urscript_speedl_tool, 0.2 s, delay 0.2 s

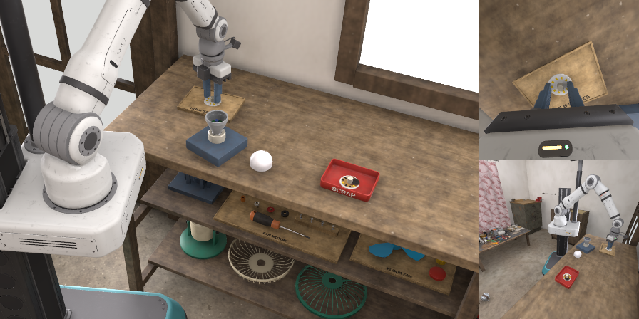R -61 1023 1486, 0 100 -1, 72 0 -69, 32. Base. Camera 1051, 1 65 76, 100 -2 0

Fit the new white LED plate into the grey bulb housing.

speedl(in_tool([0.000, 0.000, 0.000, 0.00, 0.00, 0.00]), a=5)
rq_move(235)
set_base([0.000, 0.000, 0.00])
